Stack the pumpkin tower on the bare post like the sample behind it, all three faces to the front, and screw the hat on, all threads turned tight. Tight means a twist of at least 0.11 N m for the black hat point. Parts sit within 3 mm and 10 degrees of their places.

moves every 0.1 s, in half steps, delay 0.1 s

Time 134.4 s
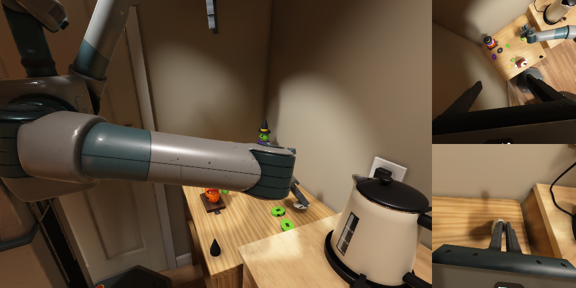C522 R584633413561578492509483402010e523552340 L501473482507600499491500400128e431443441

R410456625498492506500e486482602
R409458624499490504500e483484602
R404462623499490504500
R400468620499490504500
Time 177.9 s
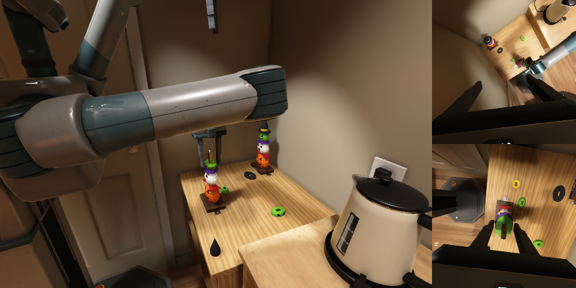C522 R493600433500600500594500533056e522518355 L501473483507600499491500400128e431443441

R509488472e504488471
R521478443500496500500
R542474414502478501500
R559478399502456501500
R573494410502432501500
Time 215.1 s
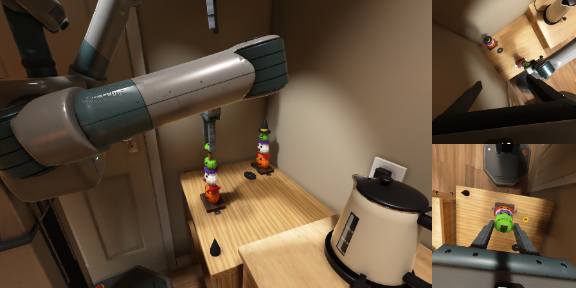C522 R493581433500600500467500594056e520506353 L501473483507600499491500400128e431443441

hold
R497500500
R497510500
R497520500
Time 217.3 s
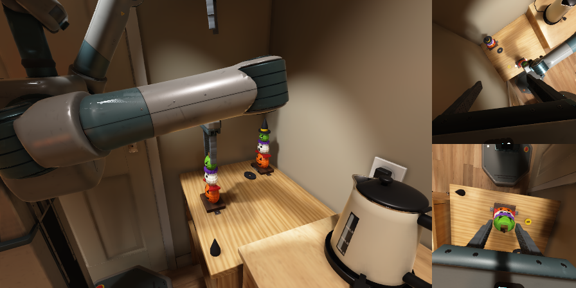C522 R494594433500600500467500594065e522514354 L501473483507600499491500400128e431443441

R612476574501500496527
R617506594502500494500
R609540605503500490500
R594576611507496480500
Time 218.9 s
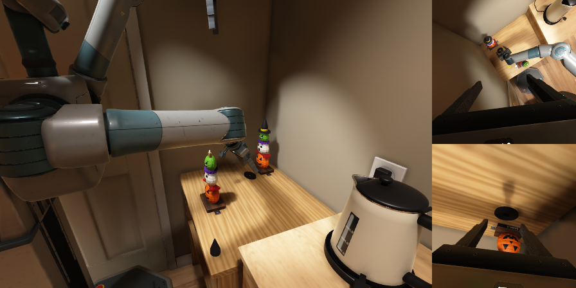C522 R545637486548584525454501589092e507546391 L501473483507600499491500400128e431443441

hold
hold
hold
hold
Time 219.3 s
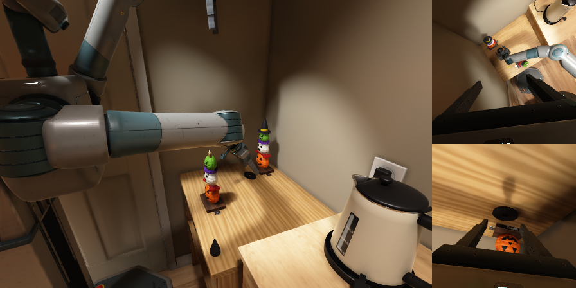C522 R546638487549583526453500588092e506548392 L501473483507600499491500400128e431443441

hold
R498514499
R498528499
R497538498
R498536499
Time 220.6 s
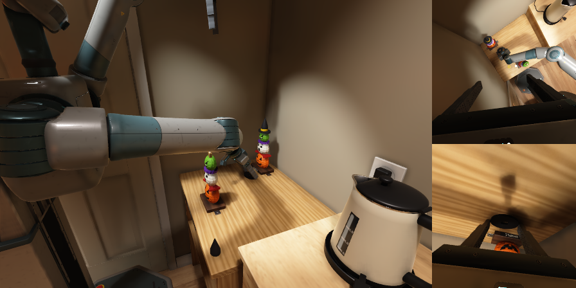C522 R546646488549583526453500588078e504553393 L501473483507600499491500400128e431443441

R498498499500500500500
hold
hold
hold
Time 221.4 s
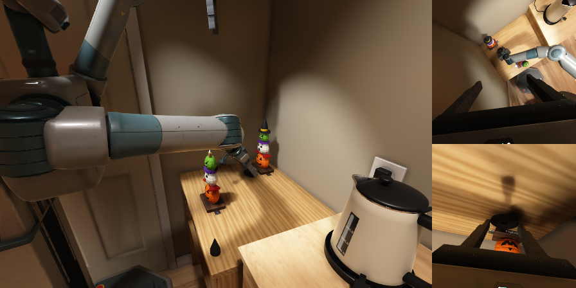C522 R545641487550583527453500588078e505551392 L501473483507600499491500400128e431443441

R454350448499506502500
R439350431499510502500
R427360417499512502500
R419368409499514502500
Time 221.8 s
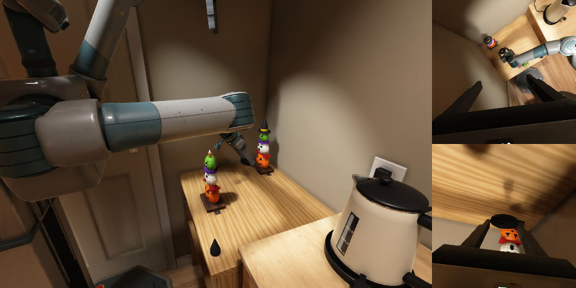C522 R538619480550583525456499590078e512534384 L501473483507600499491500400128e431443441

R412376401499514502500e519394442
R410382397497514500500e513402447
R405386393497514500500e507402448
R402388394497512500500
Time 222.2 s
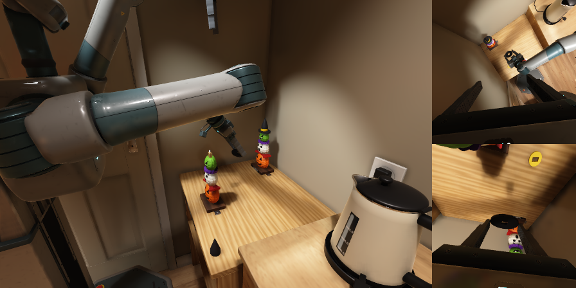C522 R525600465552583522462499592078e516518375 L501473483507600499491500400128e431443441

R401392392
R398400393497506500500
R396418392
R398440396
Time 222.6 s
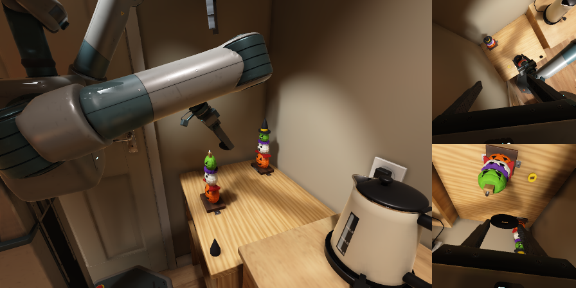C522 R510583449553583520466499594078e516504367 L501473483507600499491500400128e431443441

R411468408
R427490427
R453502452
R474504475500502500500
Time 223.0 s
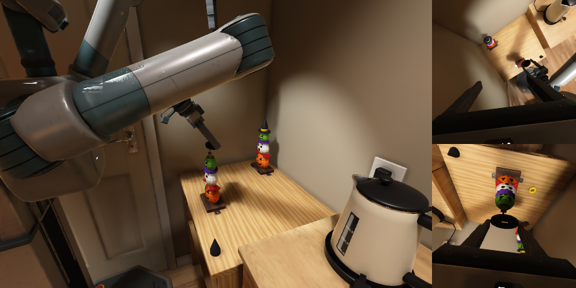C522 R497578435553583519466500594078e515496363 L501473482507600499491500400128e431443441

hold
hold
hold
hold
hold
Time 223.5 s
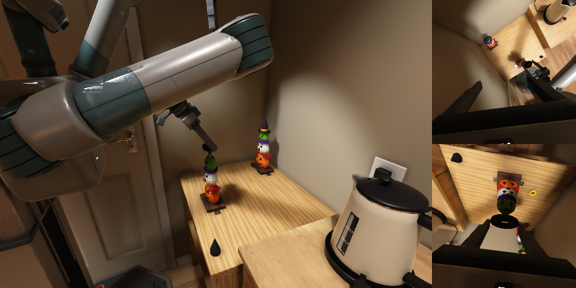C522 R495579433553583518467500594078e515496363 L501473483507600499491500400128e431443441

hold
R497500500
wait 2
R497508500500498500500
R497518500500496500500
R497524500
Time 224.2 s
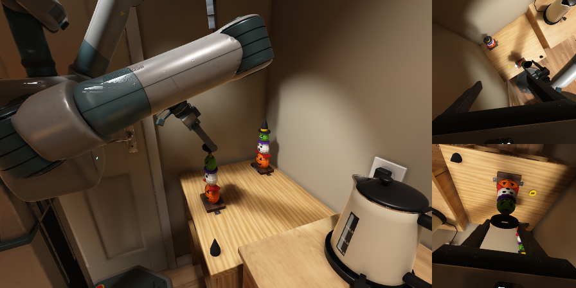C522 R495579433553583519467500594078e515497363 L501473483507600499491500400128e431443441

R498526499
R498524499
R498522499
R497522500
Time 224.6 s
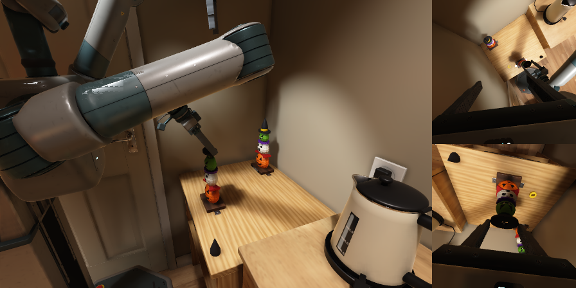C522 R495584433553583519466500594078e516500364 L501473483507600499491500400128e431443441

R497524500
R497522500
R498518499
R498512499
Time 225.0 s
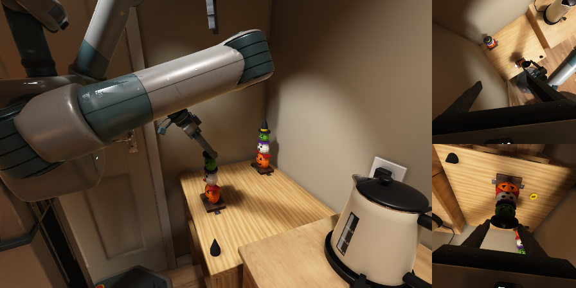C522 R495587433553583519466500594078e516502365 L501473482507600499491500400128e431443441

R498506499500500500510
hold
hold
R497498500
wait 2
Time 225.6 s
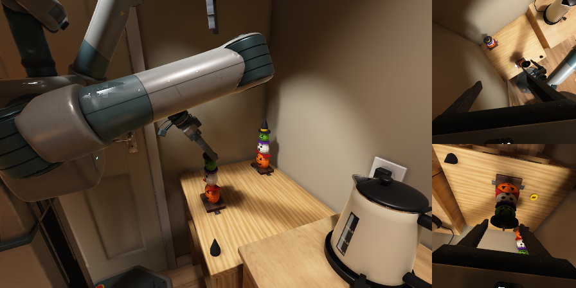C522 R495589433553583519466500594088e516504366 L501473483507600499491500400128e431443441

R524488508500498500500
R551480519499496502500e509488462
R578488539496486512500e516498442
R589506555489474524462
R575542569483462535500
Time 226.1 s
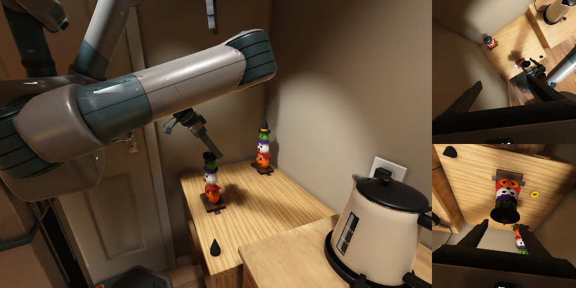C522 R501587436551584520464500593088e517503362 L501473483507600499491500400128e431443441

R552574577479454542500
R518600579475448544500
R492612577470448543500
R467618573469452541500
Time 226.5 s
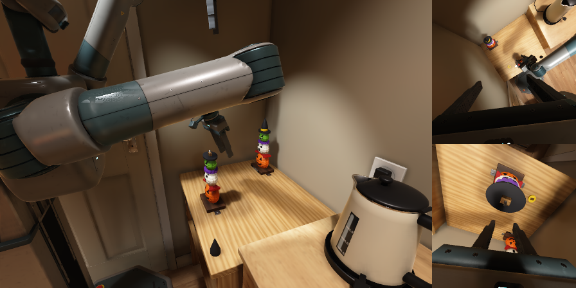C522 R511596447528594518444501583050e520510359 L501473482507600499491500400128e431443441

R451622568469458537500
R436624565477470528500
R427624560485482516500
R421622558491492508500
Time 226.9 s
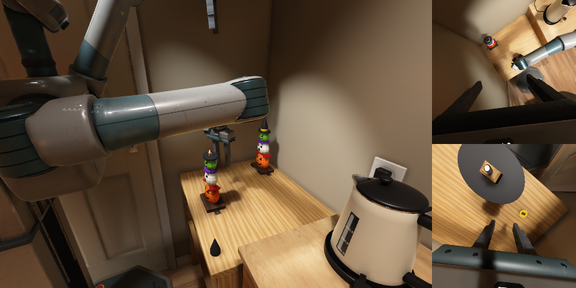C522 R505615458505600505426500568050e517526374 L501473483507600499491500400128e431443441

R423616555494498505500
R431600551
R446580545
R466550529
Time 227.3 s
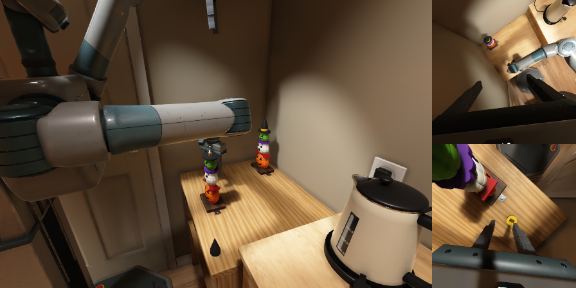C522 R494634467500600500424500565050e510540388 L501473483507600499491500400128e431443441

R482526514
hold
hold
hold
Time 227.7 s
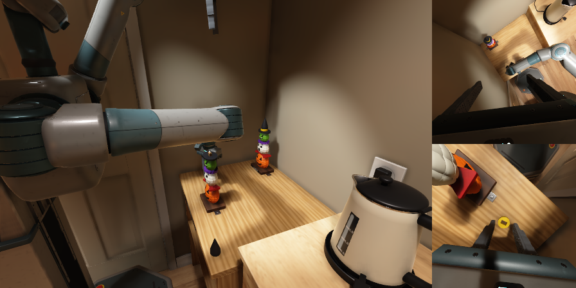C522 R490640471500600500424500565050e506544392 L501473483507600499491500400128e431443441

hold
hold
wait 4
R501512498
R501524498
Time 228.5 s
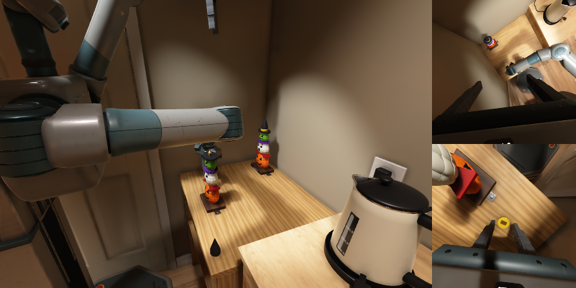C522 R490640471500600500424500565050e506544392 L501473483507600499491500400128e431443441

R500536497
R500534497
R500528497
R500520497
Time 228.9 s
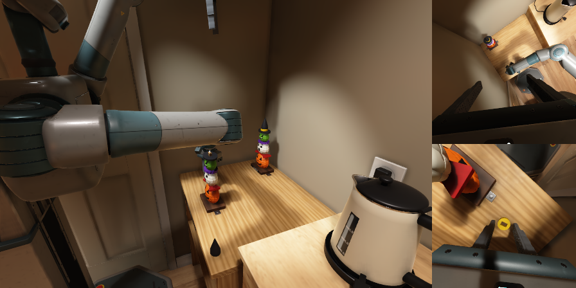C522 R490645471500600500424500565050e506547393 L501473483507600499491500400128e431443441

R498510499500500500500
R498504499
hold
hold
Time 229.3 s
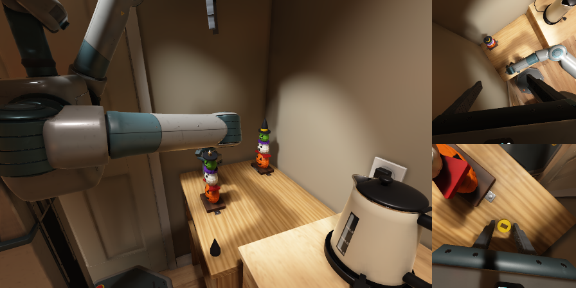C522 R490648471500600500424500565050e505549393 L501473483507600499491500400128e431443441

R498498499500500500480
hold
hold
hold
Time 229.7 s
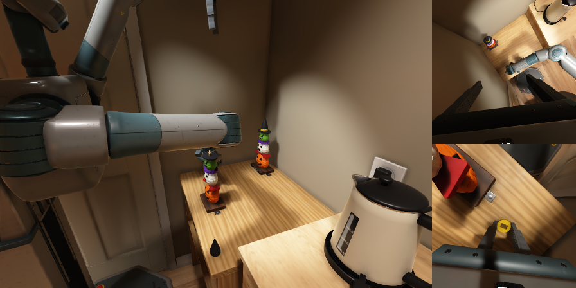C522 R490648471500600500424500565036e505549393 L501473483507600499491500400128e431443441

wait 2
R500468497
R498434496
R499390492501502498500e520426487
R497362488501504498500e522406484
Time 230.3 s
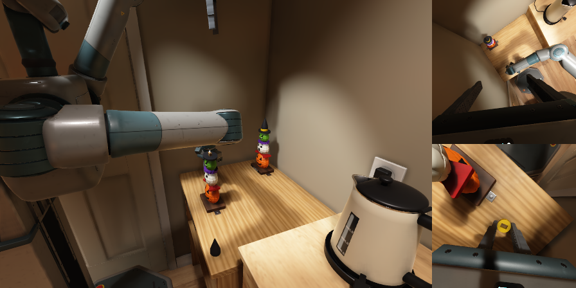C522 R490642471500600500424500565036e506547393 L501473483507600499491500400128e431443441

R499344482501508498500
R496336475501512498500
R497334468500514500500
R497334460500516500500
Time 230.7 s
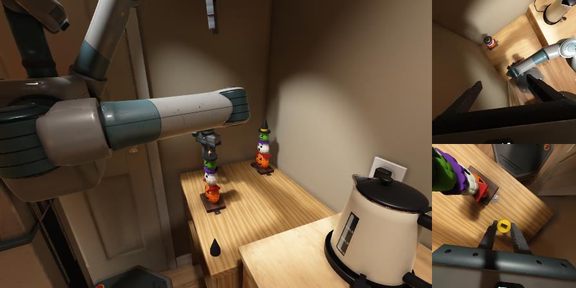C522 R490619468502600501427500569036e509531389 L501473483507600499491500400128e431443441

R497338450500516500500
R500342437499516502500
R505358414499516502500
R509378392498516503500e526420402
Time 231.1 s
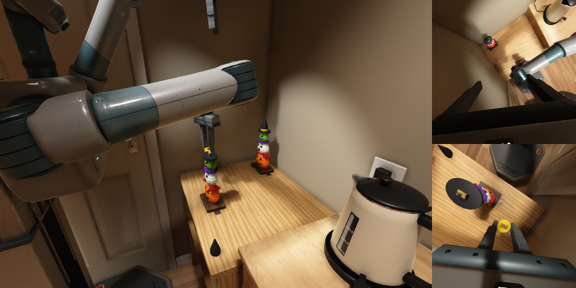C522 R490594461502600502433500575036e513515381 L501473483507600499491500400128e431443441

R514412375498514503500e530438387
R513442370498512503500
R511472383
R507492405
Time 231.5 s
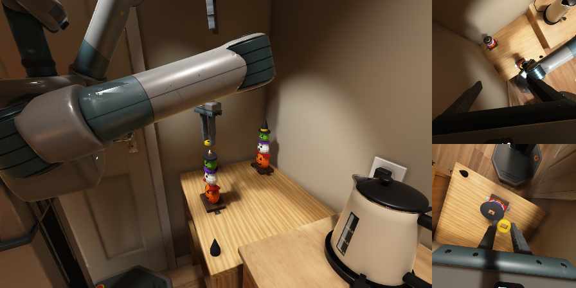C522 R492580442501600501439499579036e517504364 L501473483507600499491500400128e431443441

R503502440
R500504467
R498502486497500500500
hold
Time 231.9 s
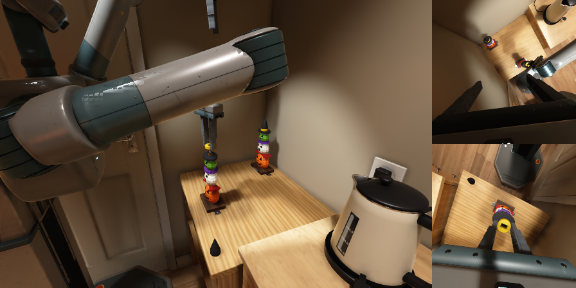C522 R493580433500600501440500580036e520503353 L501473482507600499491500400128e431443441

hold
hold
R498510499
R497520500
R497526500
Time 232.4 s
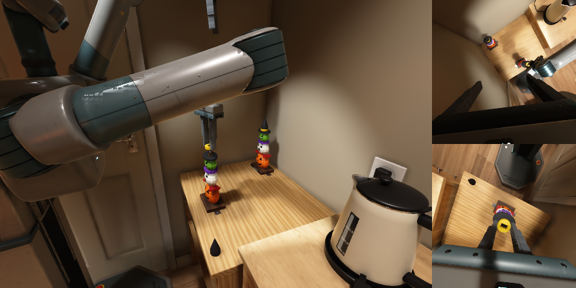C522 R493581432500600500440500580036e520503353 L501473483507600499491500400128e431443441

R499526502
R498522499
R498520499
R498520499
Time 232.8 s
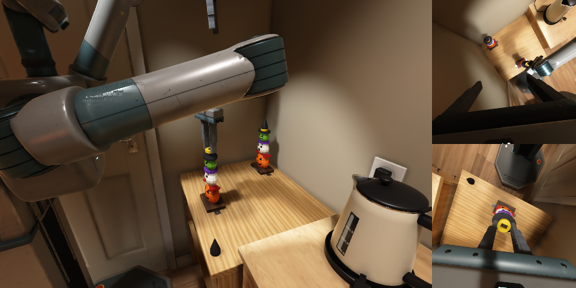C522 R493585433500600500440500580036e520506353 L501473483507600499491500400128e431443441

R497518500
R497514500
R497506500500502500510
hold
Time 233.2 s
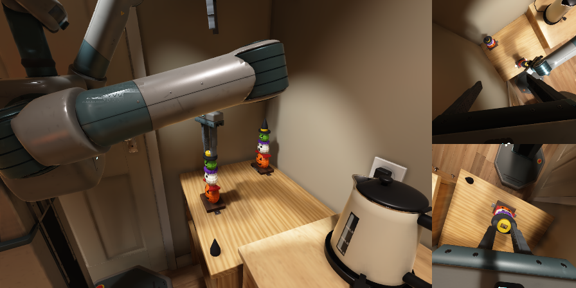C522 R493588433500600500440500580036e521508354 L501473483507600499491500400128e431443441

hold
hold
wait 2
R476490482
R453482462e499478482
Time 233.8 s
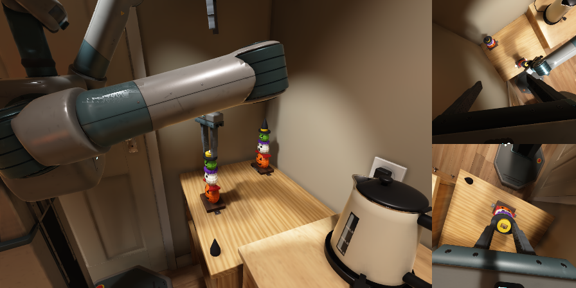C522 R493588433500600500441500580046e521508354 L501473483507600499491500400128e431443441

R433482429
R428492403501500498500
R448520380
R475548371501498498500
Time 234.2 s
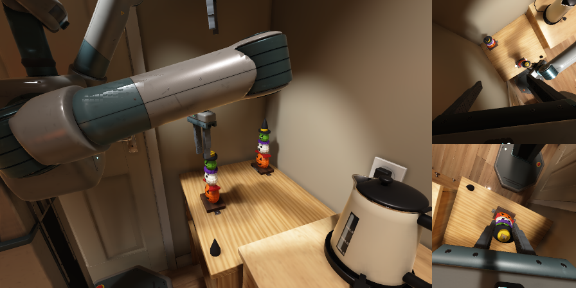C522 R485586424501600500441500580046e521505349 L501473483507600499491500400128e431443441

R503576370500490500500e518552383
R521592373500480500500e515566374
R528602380500468500500e510574374
R531606386500462500500e502578374
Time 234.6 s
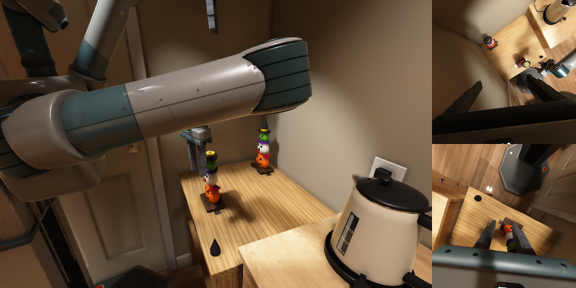C522 R484596405501600501437500578046e523510332 L501473482507600499491500400128e431443441

R532612391497470500500
R534616395497480500500
R536614399
R539608402497496500500
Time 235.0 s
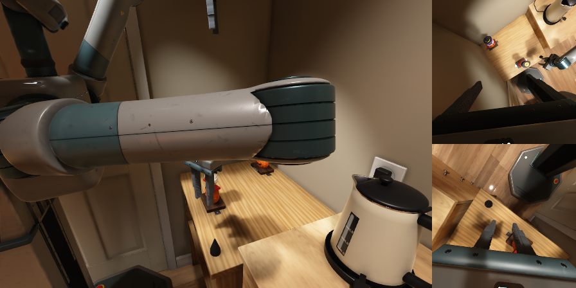C522 R489613387501600501425500566046e524523313 L501473482507600499491500400128e431443441

R536590412
R531572426e475538424
R519544452
R509522474
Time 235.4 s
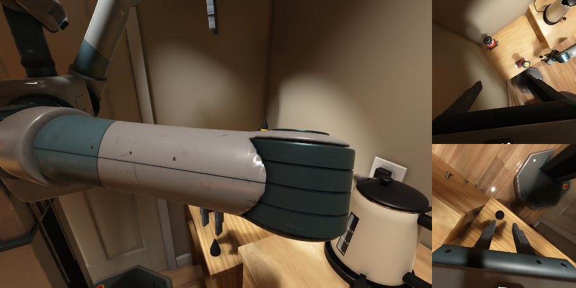C522 R495629373500600500424500565046e520533297 L501473482507600499491500400128e431443441

hold
hold
hold
hold
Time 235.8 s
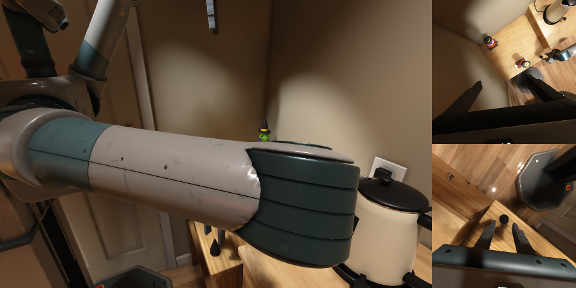C522 R497632370500600500424500565046e518534294 L501473482507600499491500400128e431443441

hold
hold
R498498503
R496498505
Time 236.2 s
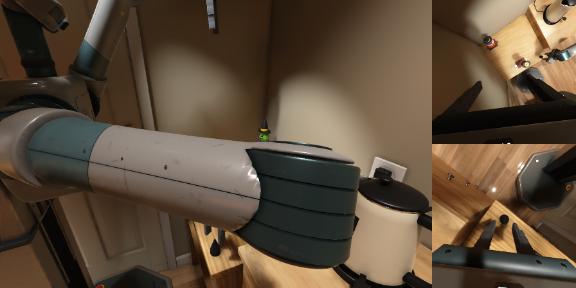C522 R497632370500600500424500565046e518534294 L501473482507600499491500400128e431443441

hold
hold
hold
hold
R497518500
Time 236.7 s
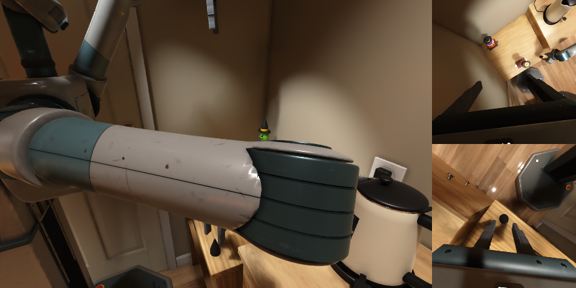C522 R496632370500600500424500565046e519534294 L501473482507600499491500400128e431443441

R497536500
R497556500
R497562500
R497556500
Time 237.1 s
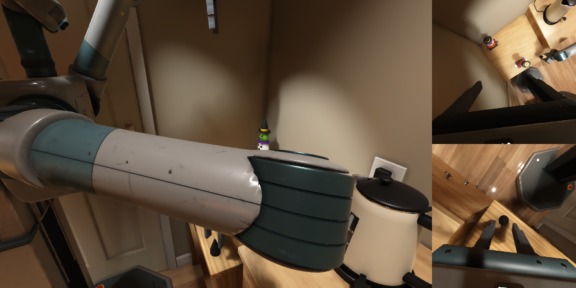C522 R496637370500600500424500565046e519537295 L501473482507600499491500400128e431443441

R498546499
R497536500
R499528502
R497522500
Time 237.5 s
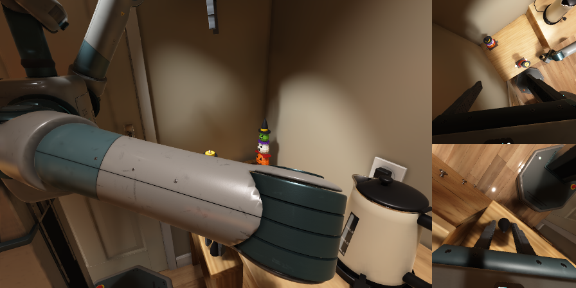C522 R497645370500600500424500565046e519543296 L501473482507600499491500400128e431443441

R497514500
R497508500
hold
hold
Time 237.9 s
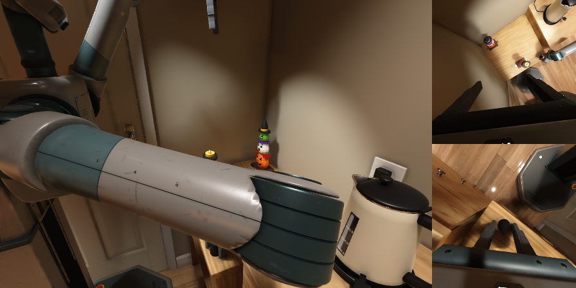C522 R496648370500600500424500565046e519545296 L501473482507600499491500400128e431443441

hold
R499498502500500500481
hold
hold
hold
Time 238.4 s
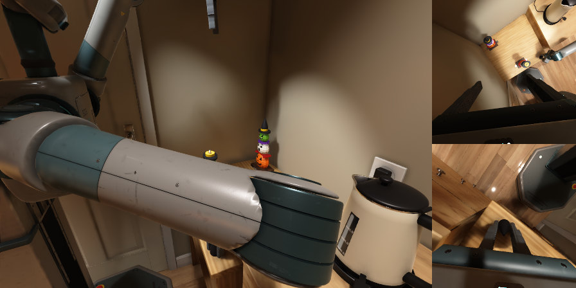C522 R496648370500600500424500565033e519545296 L501473482507600499491500400128e431443441

hold
R497498500
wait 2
R497468508500498500500e505476504
R495436516500494500500e509456512
R495398536500482500500e516430529
R492374554500468500500
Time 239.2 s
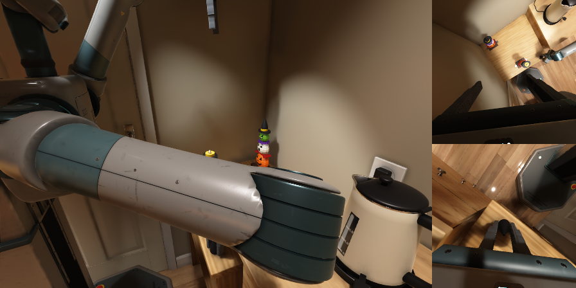C522 R496644371500600500424500564033e519542297 L501473482507600499491500400128e431443441

R491362571500454500500
R490358583498446499500
R490360590500444500500
R488362596499444502500e511402591
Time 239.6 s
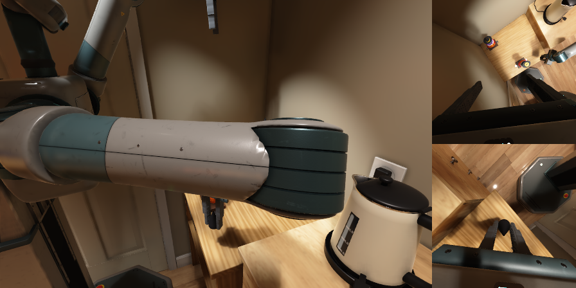C522 R496625380500600501412500548033e522529305 L501473482507600499491500400128e431443441

R487364600499454502500e505402596
R486366605500466500500e498404602
R487368610500480500500
R489372614
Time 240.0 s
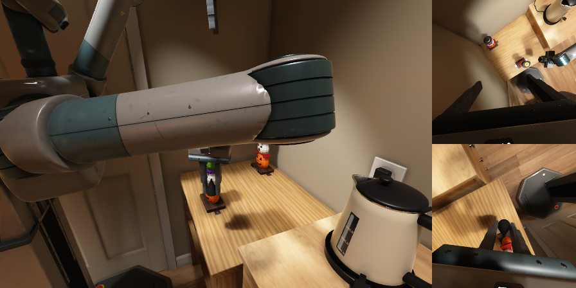C522 R495604395500600500403500523033e523513319 L501473482507600499491500400128e431443441

R490380623
R492390630
R493408632e478450619
R496428632e475462619
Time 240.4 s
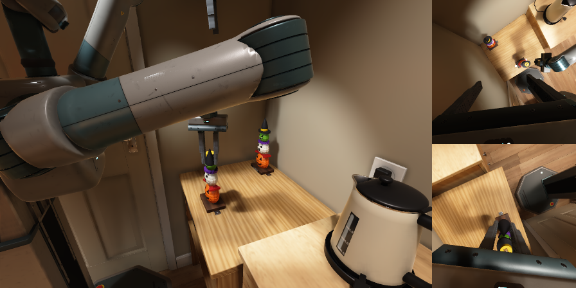C522 R493585414500600500402500519033e521502336 L501473482507600499491500400128e431443441

R498450616
R500466593
R498480559
hold
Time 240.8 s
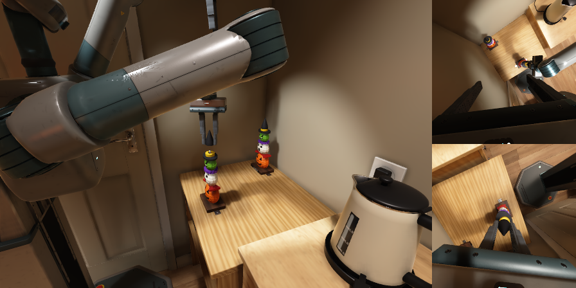C522 R493575433500600499402500519033e518497352 L501473483507600499491500400128e431443441

hold
R499498502
hold
hold
